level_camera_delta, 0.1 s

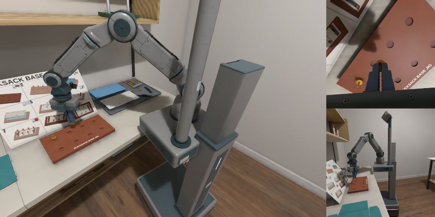R -419 501 582, 1 100 0, 100 -1 2, 4. Base. Camera 593, 5 56 83, 100 -8 0

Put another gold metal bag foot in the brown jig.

R484515482500500501497 B500500500
